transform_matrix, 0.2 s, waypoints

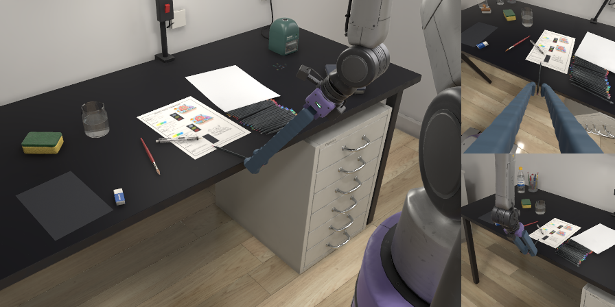R 621 -297 15, 56 11 -82, 19 -98 0, 21. Camera -49 502 765, 57 -59 -58, -72 -70 0
matrix: 0.805 0.195 0.560 0.621 0.161 -0.981 0.110 -0.297 0.571 0.002 -0.821 0.015; gripper: 0.021

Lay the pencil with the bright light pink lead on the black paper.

matrix: 0.805 0.194 0.561 0.621 0.161 -0.981 0.109 -0.297 0.571 0.002 -0.821 0.015
